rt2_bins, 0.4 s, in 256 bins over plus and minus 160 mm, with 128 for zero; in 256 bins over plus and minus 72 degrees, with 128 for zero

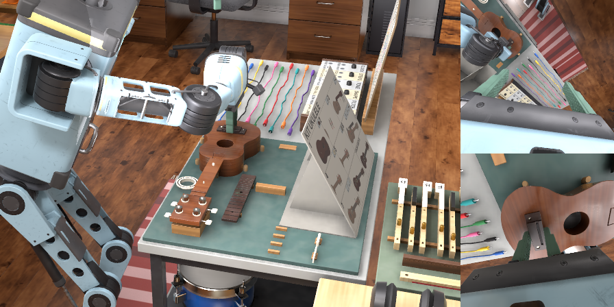R 438 126 884, 0 0 -100, -21 -98 0, 27. L 365 282 1210, 0 0 -100, -42 91 0, 110. Base. Camera 494 -1782 1878, -3 87 -49, 100 4 1

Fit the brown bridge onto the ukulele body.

0 128 128 128 128 128 128 157 128 128 128 128 128 128 0 128 128 128
